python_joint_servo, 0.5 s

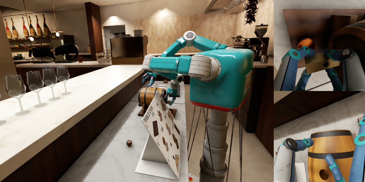R joints 119 24 -122 85 -57 17 13, 544 50 247, 35 47 -81, -47 -66 -59, 37, tips 0 -24 123, 94 0 111, 0 26 123, -96 0 109. L joints 92 15 -98 104 69 -74 -4, 367 -7 108, 29 6 -96, 42 89 18, 27, tips 0 20 121, 20 0 122, 0 -20 122, -20 0 122. Torso joints 504. Base. Camera -232 1028 555, 64 -71 -28, -75 -66 -4
right.servo_j([2.069, 0.417, -2.135, 1.478, -0.995, 0.294, 0.223])
right.gripper.move(0.037)
right.move_thumb(0.000, -0.024, 0.123)
right.move_index(0.094, 0.000, 0.111)
right.move_middle(0.000, 0.026, 0.123)
right.move_ring(-0.096, 0.000, 0.109)
left.servo_j([1.612, 0.270, -1.711, 1.812, 1.210, -1.297, -0.068])
left.gripper.move(0.027)
left.move_thumb(0.000, 0.020, 0.121)
left.move_index(0.020, 0.000, 0.122)
left.move_middle(0.000, -0.020, 0.122)
left.move_ring(-0.020, 0.000, 0.122)
torso.move(0.504)
base.move(0.000, 0.000, 0.000)

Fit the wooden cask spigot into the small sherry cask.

right.servo_j([2.072, 0.418, -2.135, 1.481, -0.995, 0.294, 0.223])
right.gripper.move(0.032)
right.move_thumb(0.000, -0.022, 0.123)
right.move_index(0.095, 0.000, 0.109)
right.move_middle(0.000, 0.023, 0.123)
right.move_ring(-0.096, 0.000, 0.108)
left.servo_j([1.604, 0.264, -1.718, 1.808, 1.195, -1.296, -0.057])
left.gripper.move(0.013)
left.move_thumb(0.000, -0.005, 0.105)
left.move_index(-0.018, 0.000, 0.093)
left.move_middle(0.000, 0.015, 0.095)
left.move_ring(0.017, 0.000, 0.093)
